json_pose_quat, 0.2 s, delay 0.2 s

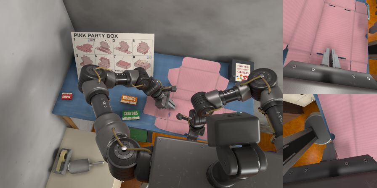R 306 11 16, -16 1 -99, 97 -17 -16, 0. L 465 120 18, -4 -59 -81, -100 8 -1, 6. Base. Camera -80 164 1194, 45 10 -89, 16 -99 -3
{"right": {"position": [0.306, 0.011, 0.016], "rotation": [0.055, -0.761, -0.644, 0.058], "gripper": 0.000}, "left": {"position": [0.465, 0.120, 0.018], "rotation": [0.225, 0.643, -0.701, 0.213], "gripper": 0.006}, "base": [0.000, 0.000, 0.000]}

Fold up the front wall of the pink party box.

{"right": {"position": [0.314, 0.011, 0.012], "rotation": [0.016, -0.762, -0.648, 0.007]}, "left": {"position": [0.467, 0.120, 0.004], "rotation": [0.221, 0.646, -0.701, 0.207], "gripper": 0.008}}
